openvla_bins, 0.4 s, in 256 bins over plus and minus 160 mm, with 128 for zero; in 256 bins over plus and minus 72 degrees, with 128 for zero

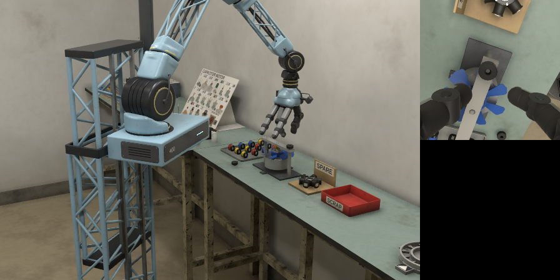R 312 -39 2127, 0 95 30, -73 21 -66, 40, tips 0 -33 176, 30 122 160, 0 31 178, -30 125 157. Base. Camera 793, -1 -96 -30

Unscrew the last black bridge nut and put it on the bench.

133 153 132 128 141 132 67 128 128 128 128 128 128 128 128 128 128 128 128 128 128 128
